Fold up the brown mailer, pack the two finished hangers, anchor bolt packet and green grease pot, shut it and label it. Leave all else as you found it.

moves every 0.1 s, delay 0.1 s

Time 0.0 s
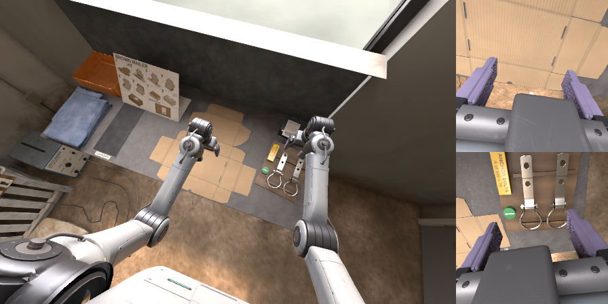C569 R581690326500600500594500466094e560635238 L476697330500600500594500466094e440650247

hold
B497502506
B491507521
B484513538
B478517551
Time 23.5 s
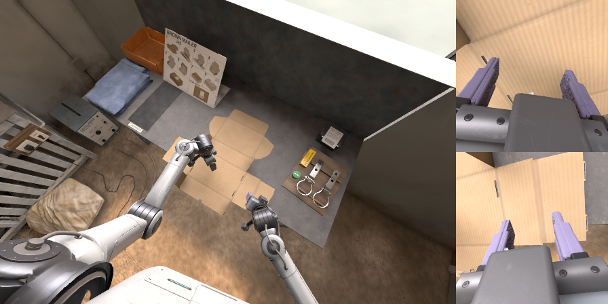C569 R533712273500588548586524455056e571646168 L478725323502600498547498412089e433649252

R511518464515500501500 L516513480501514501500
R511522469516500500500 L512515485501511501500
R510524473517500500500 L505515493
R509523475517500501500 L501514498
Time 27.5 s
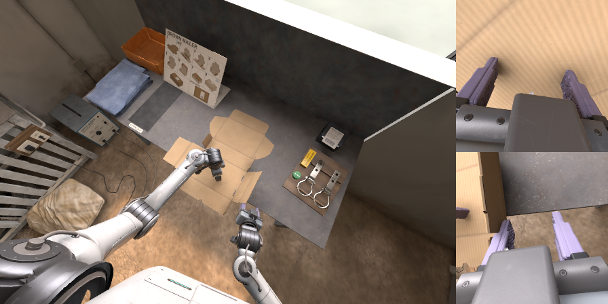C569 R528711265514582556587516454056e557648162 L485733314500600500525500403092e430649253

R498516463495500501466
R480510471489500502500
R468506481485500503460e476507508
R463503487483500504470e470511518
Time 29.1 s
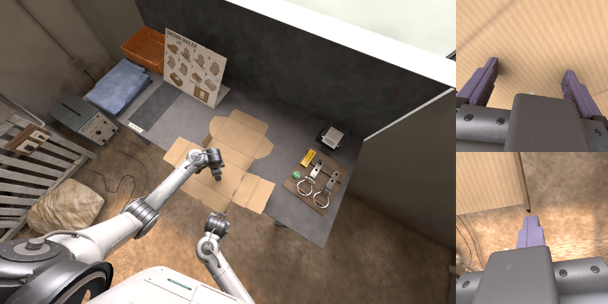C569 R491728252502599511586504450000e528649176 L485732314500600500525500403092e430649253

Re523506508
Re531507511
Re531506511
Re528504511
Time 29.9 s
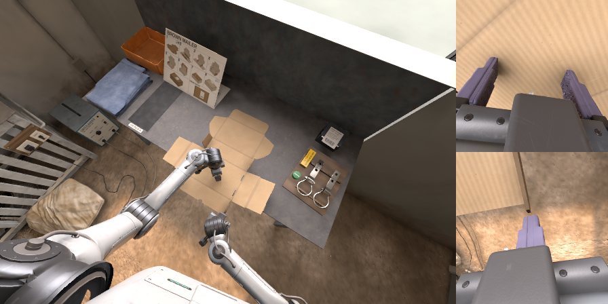C569 R491728252503599511586503450000e548652184 L485733314500600500525500403092e430649253

Re516499508
Re514499508
Re512499508
Re511499509
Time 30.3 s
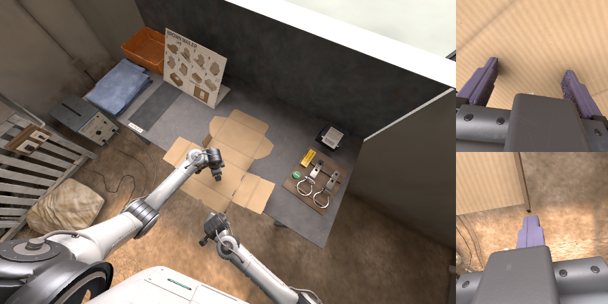C569 R491728252502599511586503450000e556652188 L485733314500600500525500403092e430649253

R502499501
R506497506
R508493509
R507488508
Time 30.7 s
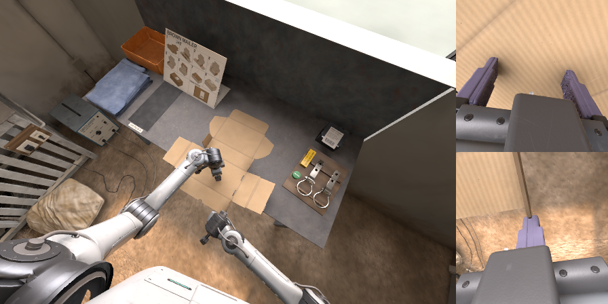C569 R492727254502599511586504450000e559652190 L485733314500600500525500403092e430649253

R505484506
R506483507
R507484509500500500500
R508485511
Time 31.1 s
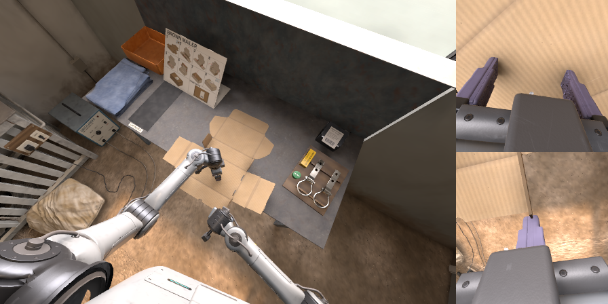C569 R494720257502599510586504450000e559652189 L485733314500600500525500403092e430649253

R509486513499500500500
R510487515
R512488518499500501500
R514489522498500501500
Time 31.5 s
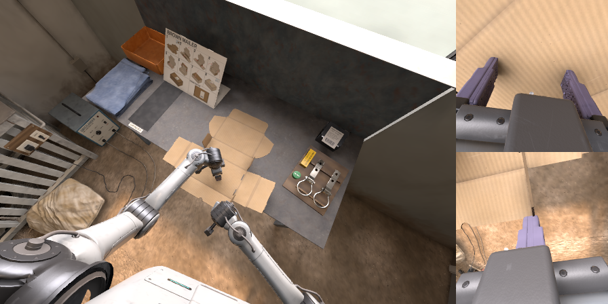C569 R498714262501600508587504450000e556652188 L485733314500600500525500403092e431649253

R515492524497500501500
R517495527497500502500
R518500527496500502500
R517505526495500503500
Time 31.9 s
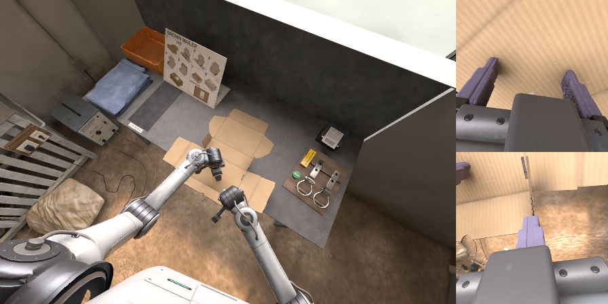C569 R504710273497600503586504450000e548652190 L485733314500600500526500403092e430649253

R516509525494500503500
R515513521494500503500
R513506519497500502500
R511486521505500499500
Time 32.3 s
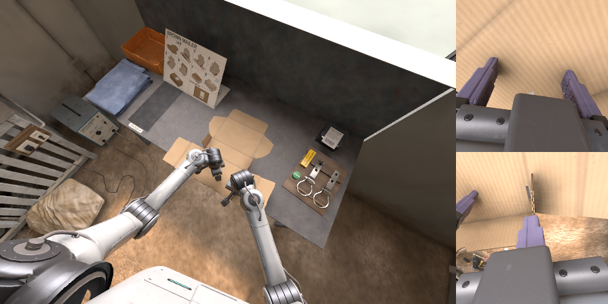C568 R510713283493600495586504450000e539651198 L485733314500600500526500403092e430649253

R514474529510501497500
R520483537509501499500
R524495543506500501500
R526500544505499501500
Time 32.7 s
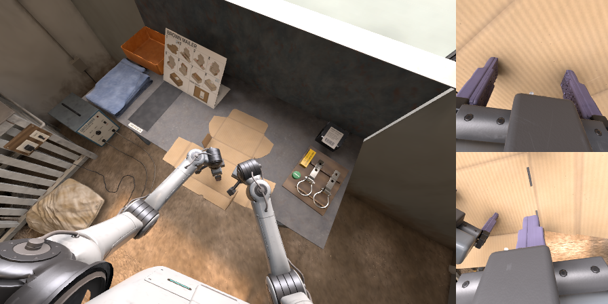C569 R518705298494600506586508450000e541650205 L485733314500600500525500403092e430649253

R526500544505499500500e509491534
R526500543505500500500e512488536
R527500544505500501500e512486535
R526500544505500501500e512484536
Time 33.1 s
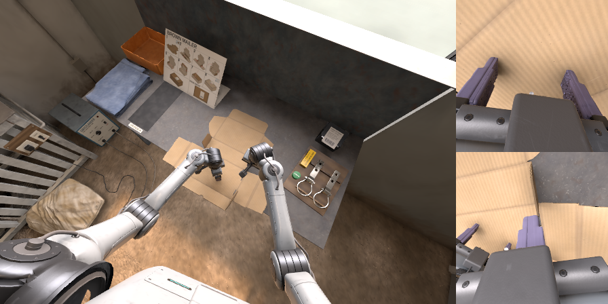C569 R529706318493599513586512451000e544646220 L485733314500600500525500403092e430649253

R525504542505500501500
R524513537504500502500
R520524528502500503500
R512536515501500503500
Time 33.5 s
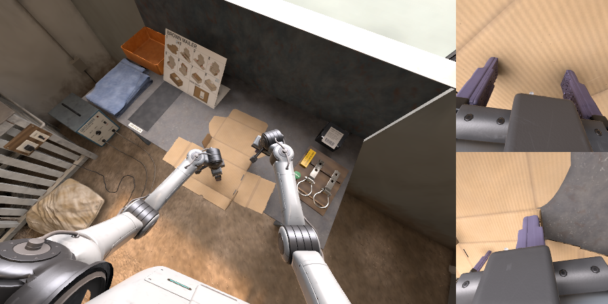C569 R540709336491598519586518452000e550638236 L485733314500600500525500403092e430649253

R506537504500499503500
R502522498
hold
hold
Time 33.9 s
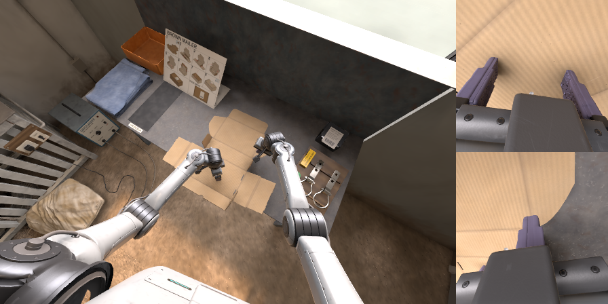C569 R542720339487597519586521453000e552629247 L485733314500600500525500403092e430649253

hold
R501501498
hold
R501502497
R500502496
R500502496
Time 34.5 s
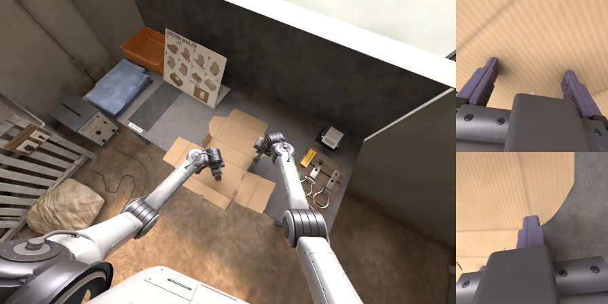C569 R542721338487597519586521453000e552630246 L485733314500600500525500403092e430649253

hold
hold
R495512495
R490521491500499500500
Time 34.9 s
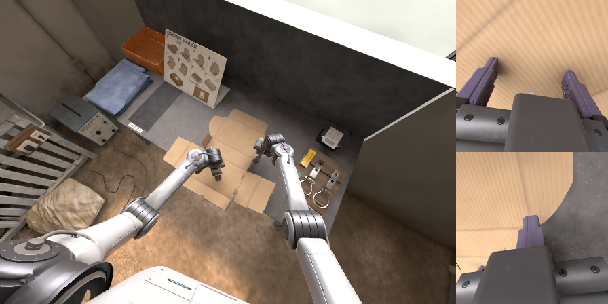C569 R542721338487597519586521453000e552630245 L485733314500600500525500403092e430649253

R490512489
R493497489
R496489489501500499500
R497486490
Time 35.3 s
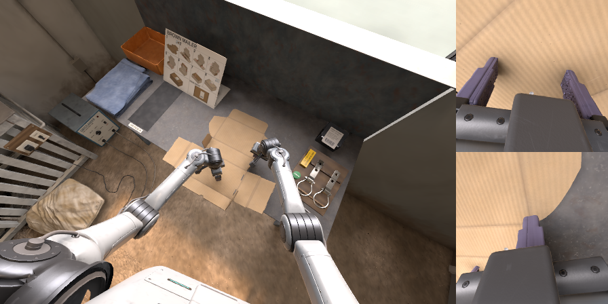C569 R538725334487597519586521454000e550633242 L485733314500600500525500403092e430649253

R496485490501500498500
R495486489501500498500
R494488486501500498500
R493489484501500498500
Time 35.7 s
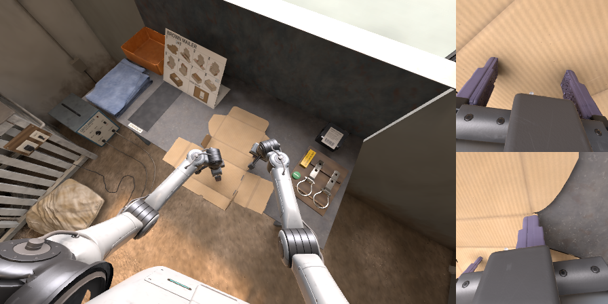C568 R537718331490597522587520454000e550640232 L485733314500600500525500403092e430649253

R502506503499500501500 L500501499
hold
hold
hold
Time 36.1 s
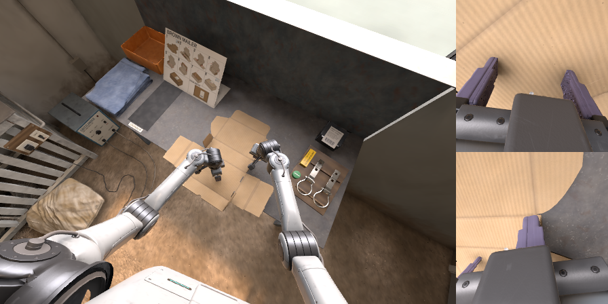C569 R537718331490597522587519454000e550640232 L485732314500600500525500403092e430649253

hold
R503509502499501501500 L500502499
R505518503498502502500 L500504499
R506522503498503502500 L500506499
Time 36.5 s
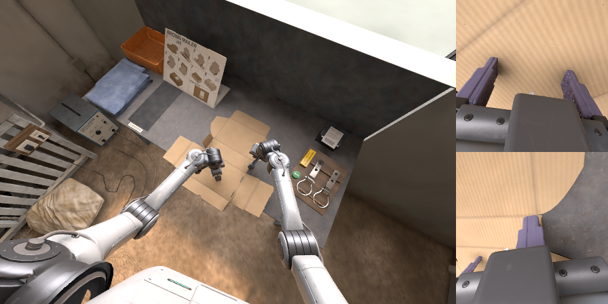C569 R538719331490597522586520453000e550639233 L485732314500600500525500403092e430649253

R506520502499503502500 L500507499
R501508496 L500508499
R496496490
R495489489500500499500
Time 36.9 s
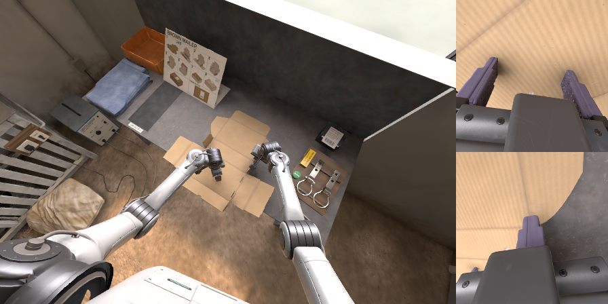C569 R539727331488597520584521450000e550636238 L485733314500600500525500403092e430649253

R497485491
R496485491501500498500
R495486489501500497500
R493487487501500498500
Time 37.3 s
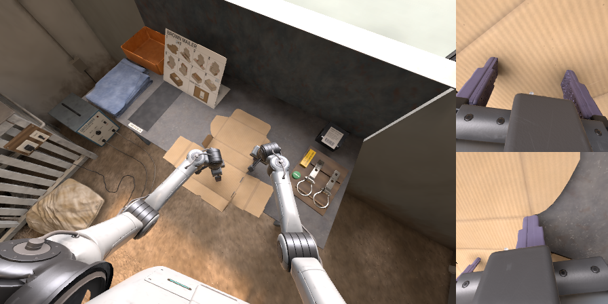C569 R538720328490597522584520450000e549642230 L485733314500600500525500403092e430649253

R492488485500500498500
R491490482500500497500
R489491480501500497500
R487493476501500497500
